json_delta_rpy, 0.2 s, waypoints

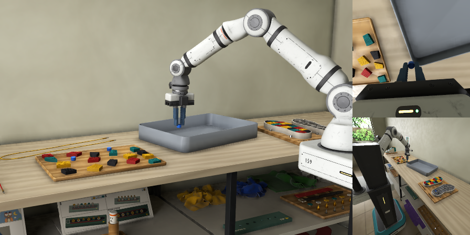R 380 -561 126, 1 -1 -100, -100 3 -1, 18. Base. Camera 1254 1013 492, -47 -86 -19, -88 48 1

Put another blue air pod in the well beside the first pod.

{"arm": {"position": {"x": -57.0, "y": 4.5, "z": -0.2}, "rotation": {"roll": 0.1, "pitch": 0.2, "yaw": 0.0}, "grip": 0.12}}
